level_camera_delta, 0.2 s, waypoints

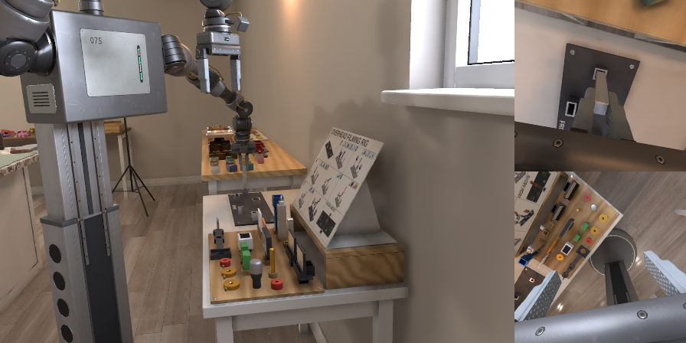R -87 4 1047, 0 100 0, -54 0 -84, 110. L -78 383 1964, 0 100 0, 99 0 13, 15. Base. Camera 512, -1 20 98, 100 4 0

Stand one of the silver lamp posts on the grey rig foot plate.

R500500500 L500500500500500500485 B500500500
